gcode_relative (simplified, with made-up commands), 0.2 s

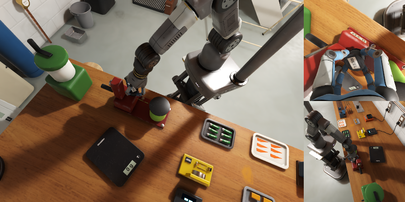R 463 25 120, 26 -8 -96, -47 86 -20, 42, tips 0 -26 123, 28 0 123, 0 30 123, -28 0 122. Camera 538 362 721, -20 -38 -90, -93 37 5

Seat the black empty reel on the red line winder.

G91 G1 X1.8 Y-0.5 Z-3.4 A0.0 B0.0 C0.0 S27.4
